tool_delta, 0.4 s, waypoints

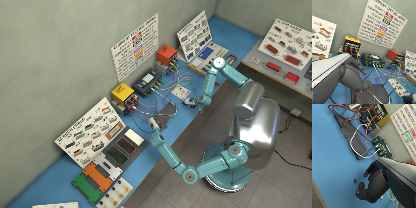R 251 1445 885, 9 98 19, -91 1 42, 10, tips 18 29 107, 18 64 108, 6 43 74. L 18 1305 714, 50 47 73, 82 0 -57, 11, tips 15 -28 125, 15 -66 125, 6 -43 74. Base. Camera 1474, -1 85 53, 100 1 0

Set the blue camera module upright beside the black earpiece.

R498500512491447489500t500500500i500500500m500500500 L500500500500500500499t499500499i500501500m500500500 B500500500
